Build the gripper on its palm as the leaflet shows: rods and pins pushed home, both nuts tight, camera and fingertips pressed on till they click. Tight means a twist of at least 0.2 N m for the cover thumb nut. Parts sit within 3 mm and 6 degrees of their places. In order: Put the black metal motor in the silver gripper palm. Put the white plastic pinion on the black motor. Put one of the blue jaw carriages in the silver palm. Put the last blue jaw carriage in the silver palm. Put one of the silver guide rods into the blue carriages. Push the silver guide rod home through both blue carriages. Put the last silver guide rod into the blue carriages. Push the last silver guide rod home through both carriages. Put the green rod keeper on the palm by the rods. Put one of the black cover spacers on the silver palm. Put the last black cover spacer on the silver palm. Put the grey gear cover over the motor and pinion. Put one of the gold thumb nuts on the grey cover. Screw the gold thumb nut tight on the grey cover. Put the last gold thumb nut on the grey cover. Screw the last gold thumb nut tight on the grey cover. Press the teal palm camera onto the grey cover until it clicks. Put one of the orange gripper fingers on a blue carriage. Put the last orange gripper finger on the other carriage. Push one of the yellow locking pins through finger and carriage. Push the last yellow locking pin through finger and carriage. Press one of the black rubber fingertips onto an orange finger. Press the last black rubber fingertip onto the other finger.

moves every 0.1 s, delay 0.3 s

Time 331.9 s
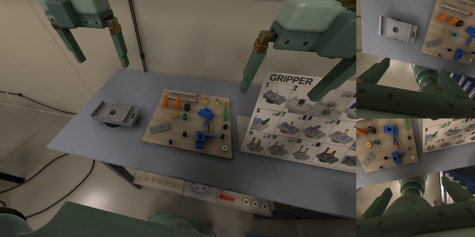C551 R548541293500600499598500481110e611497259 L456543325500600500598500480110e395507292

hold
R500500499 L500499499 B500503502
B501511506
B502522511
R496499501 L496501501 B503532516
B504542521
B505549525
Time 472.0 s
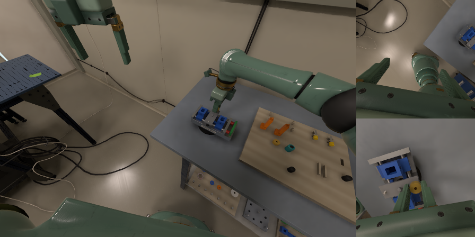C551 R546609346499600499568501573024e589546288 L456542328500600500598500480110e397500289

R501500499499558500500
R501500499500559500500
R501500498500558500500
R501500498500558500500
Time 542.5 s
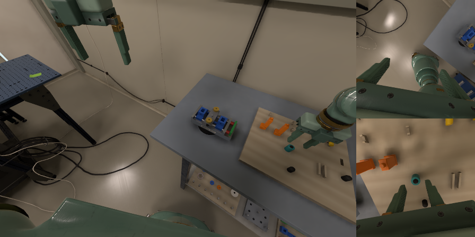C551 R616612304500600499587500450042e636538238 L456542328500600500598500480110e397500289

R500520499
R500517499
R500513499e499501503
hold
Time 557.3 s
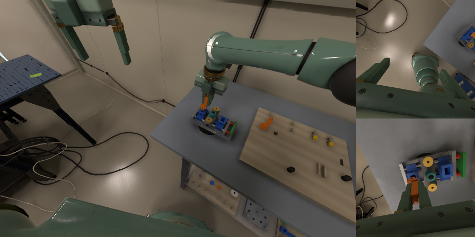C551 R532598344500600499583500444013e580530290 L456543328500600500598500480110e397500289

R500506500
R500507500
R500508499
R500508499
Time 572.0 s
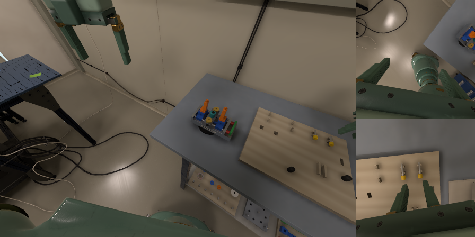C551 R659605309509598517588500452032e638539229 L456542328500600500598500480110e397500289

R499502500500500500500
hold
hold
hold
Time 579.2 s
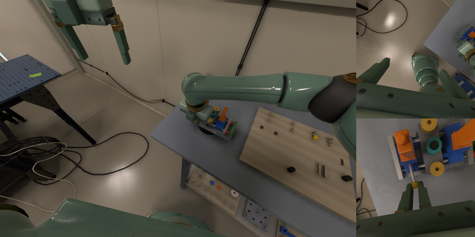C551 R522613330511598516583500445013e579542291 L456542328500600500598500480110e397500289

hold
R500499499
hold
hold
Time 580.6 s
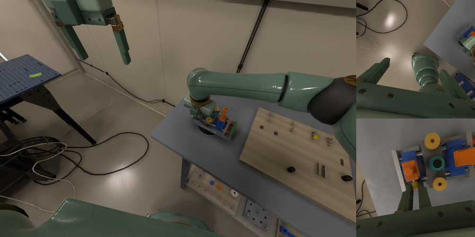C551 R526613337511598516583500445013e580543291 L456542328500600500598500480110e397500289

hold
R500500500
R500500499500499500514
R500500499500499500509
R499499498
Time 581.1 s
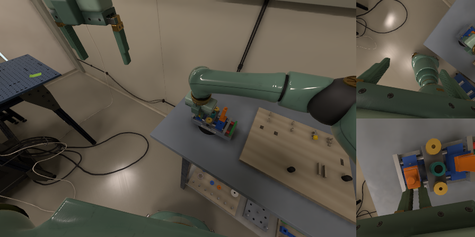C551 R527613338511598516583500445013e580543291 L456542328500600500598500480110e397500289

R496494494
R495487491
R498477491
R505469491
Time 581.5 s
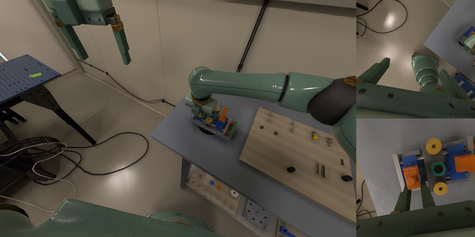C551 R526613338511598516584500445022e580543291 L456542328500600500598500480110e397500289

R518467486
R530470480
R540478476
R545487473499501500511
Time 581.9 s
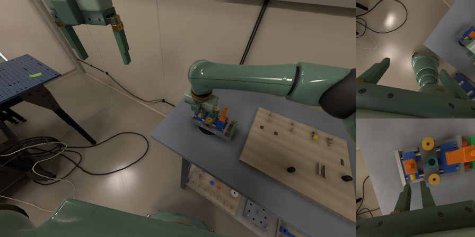C551 R526604334511598517584500445022e583537290 L456542328500600500598500480110e397500289

R548495472
R548500472
R548502472
R548502472
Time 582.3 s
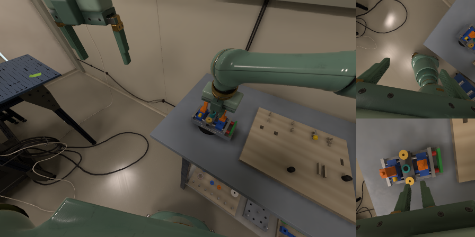C551 R539595326511598517584500445022e599529283 L456542328500600500598500480110e397500289

R549503475
R550503477
R552504481
R553504486
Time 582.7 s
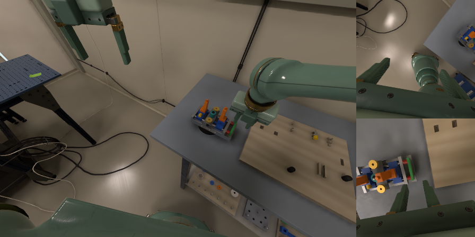C551 R562595313511598517583500445033e618529268 L456542328500600500598500480110e397500289

R554505492
R555504497
R554504501
R553505504
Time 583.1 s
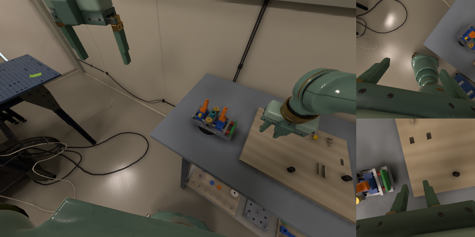C551 R583596306510598516583500445033e632533249 L456542328500600500598500480110e397500289

R553505508
R553505511
R553505512
R553506511
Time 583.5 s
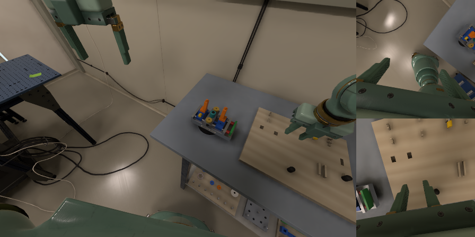C551 R606598306510598516583500445033e637536235 L456542328500600500598500480110e397500289

R552507511
R550510511501501499500
R544515511
R535519509
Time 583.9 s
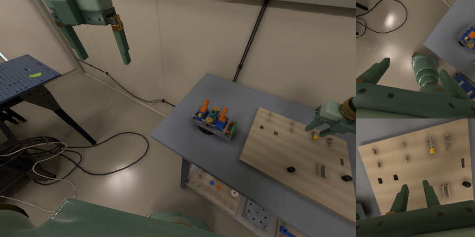C551 R626600310510598516583500445033e638538231 L456542328500600500598500480110e397500289

R519520505
R506517502
R500509500
hold
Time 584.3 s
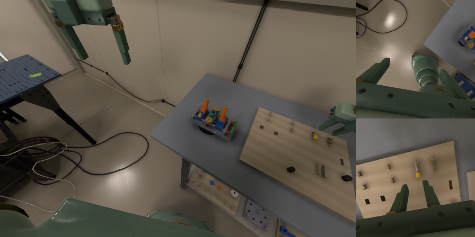C551 R648607315511598516583500444033e637541234 L456542328500600500598500480110e397500289

R499500500
hold
hold
hold
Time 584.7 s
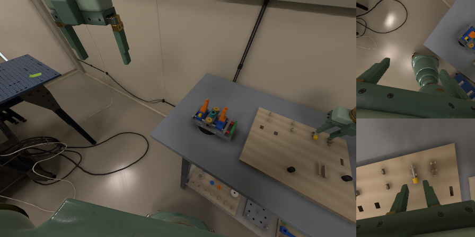C551 R649612315511598517583500444033e637542235 L456542328500600500598500480110e397500289

R499506500
R499514500
R500520500
R500521500
R500517499
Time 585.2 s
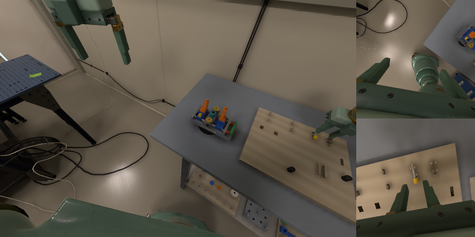C551 R649612315511598517583500444033e637543236 L456542328500600500598500480110e397500289

R499512499
R499507499
hold
hold
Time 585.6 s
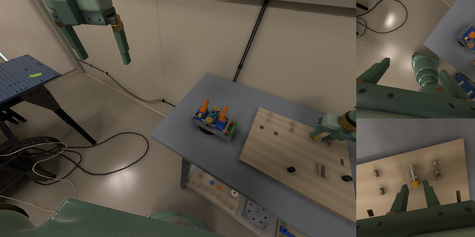C551 R649621316511598517583500444033e636546237 L456542328500600500598500480110e397500289

R500499500500500500468
hold
hold
hold
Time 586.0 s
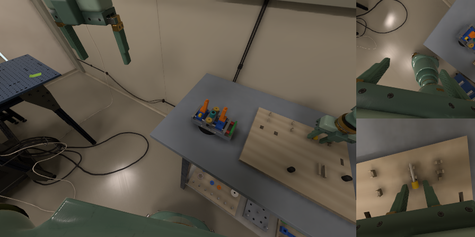C551 R649623315511598517583500444033e636547238 L456542328500600500598500480110e397500289

R500498499
R500493499
R500488500
R499485500
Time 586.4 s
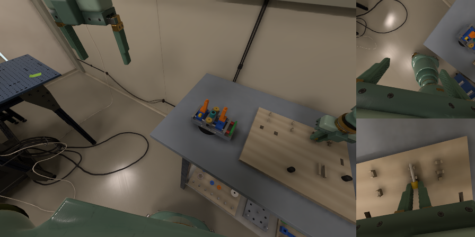C551 R649623316511598517583500444013e636547238 L456542328500600500598500480110e397500289

R499485499
R500490499
hold
R500499500
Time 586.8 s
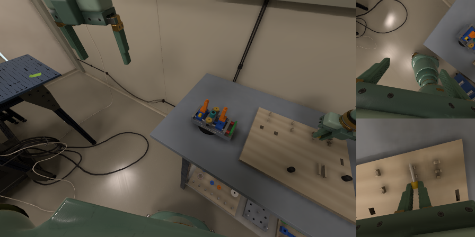C551 R649618316511598517583500444013e636545237 L456542328500600500598500480110e397500289

hold
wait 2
R496493499e501494499
R490487499
R475484499
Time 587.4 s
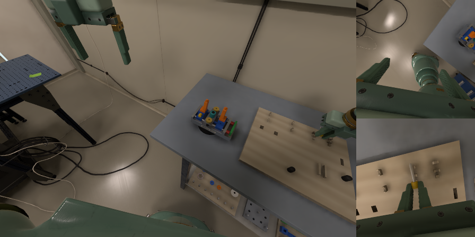C551 R649617315511598517583500444013e637544236 L456542328500600500598500480110e397500289

R460486499
R452488498
R449491498
R447494498
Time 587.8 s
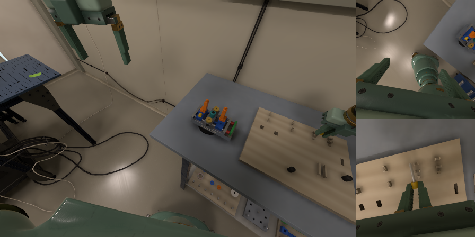C551 R644612315511598517583500444013e637542235 L456542328500600500598500480110e397500289

R446496498
R446496498500499501500
R446496498e492495521
R446496497
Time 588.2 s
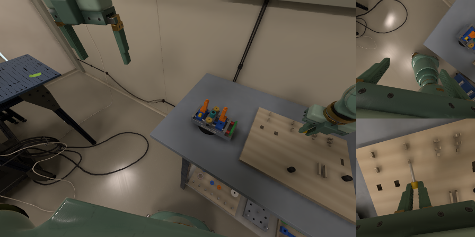C551 R623608315512598517583500444013e637540237 L456542328500600500598500480110e397500289

R446496497
R447497498
R447496498
R447496498
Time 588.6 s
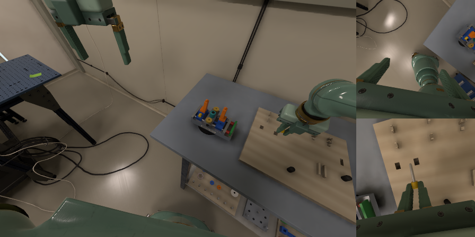C551 R600607314511598517583500445013e634539245 L456542328500600500598500480110e397500289

R447496498
R446496498
R446496498
R446499498
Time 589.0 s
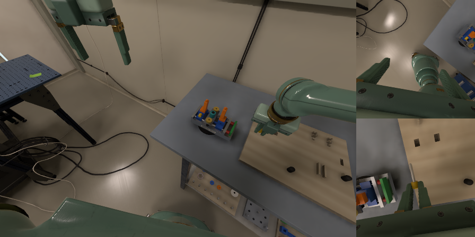C551 R577606313511598517583500445013e626538259 L456543328500600500598500480110e397500289

R448503497
R453511497
R460517498
R476518501
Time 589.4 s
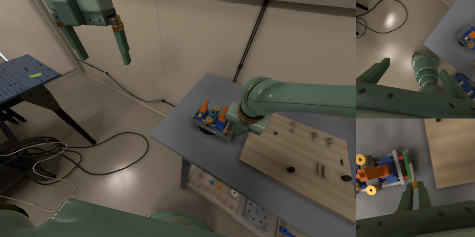C551 R557604312511598516583500445013e613535274 L456543328500600500598500480110e397500289

R492514503
R502508505
R505502507
R504499505
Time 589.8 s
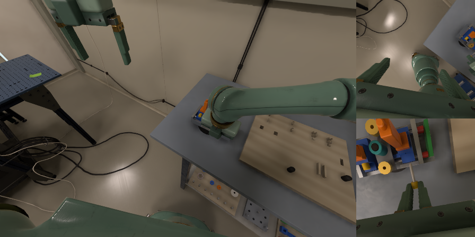C551 R538611312512598516583499445013e600538283 L456543328500600500598500480110e397500289

R502499502
hold
hold
hold
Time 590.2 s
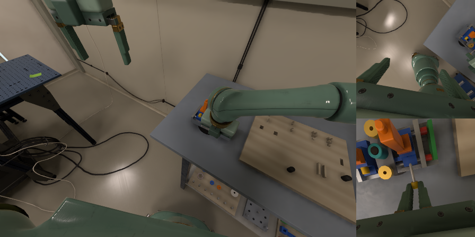C551 R539613314511598516583500445013e600540283 L456543328500600500598500480110e397500289

R501500502
R503500505500500499500
R504499506
R504499505
R504499505
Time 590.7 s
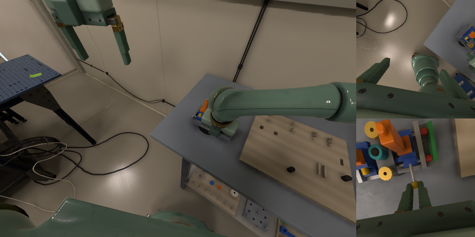C551 R540613315511598516583500445013e600540283 L456543328500600500598500480110e397500289

R503500504
R502500503
hold
hold
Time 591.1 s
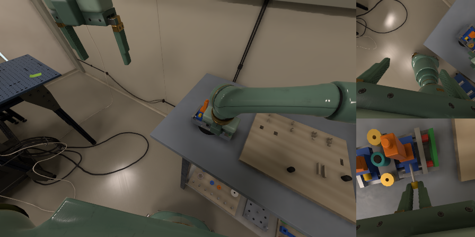C551 R541613317512598516583499445013e600540283 L456543328500600500598500480110e397500289

hold
R503499503
R506499507
R507500510
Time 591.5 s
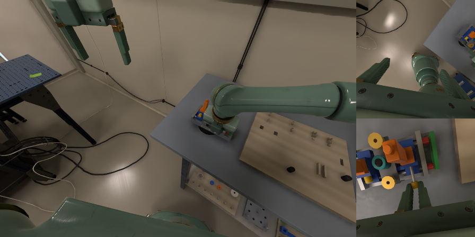C551 R542613318512598516583499445013e601541283 L456543328500600500598500480110e397500289

R507500510
R507499510
R506499509
R504499506
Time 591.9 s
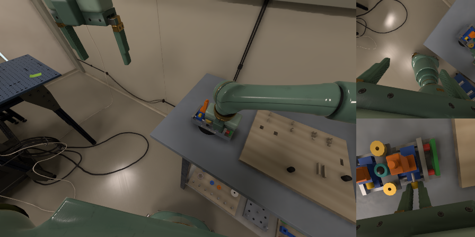C551 R544613322512598516583499445013e601541282 L456543328500600500598500480110e397500289

R502499503
hold
hold
hold
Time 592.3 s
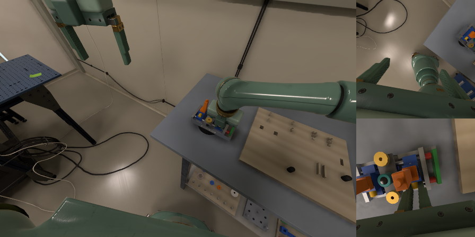C551 R546613325512598516583499445013e602541282 L456543328500600500598500480110e397500289

R500500499500500500514
R500500499500500500509
hold
hold
R499498498
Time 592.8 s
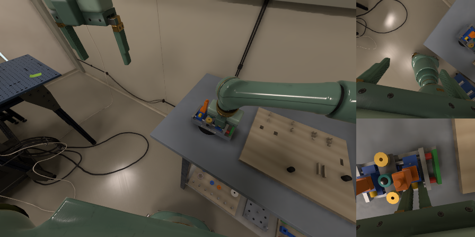C551 R546613325511598516583499445015e602541282 L456543328500600500598500480110e397500289

R497494495
R496489491
R500483486
R507479481499500501500
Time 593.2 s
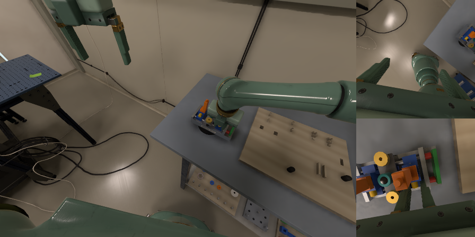C551 R546612324511598516583499445022e602541282 L456543328500600500598500480110e397500289

R519482473497500502500
R528487465496500502515
R533492461496501502500
R535495460496501502500
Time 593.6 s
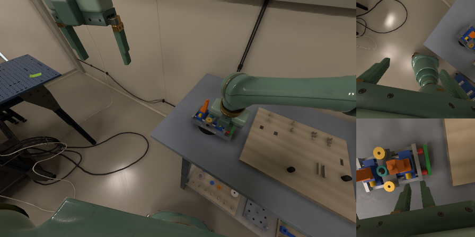C551 R547606319511598516583500445022e605536280 L456543328500600500598500480110e397500289

R537498463496500502500
R540499466496500502500
R543499470496500502500
R546500474496500502500
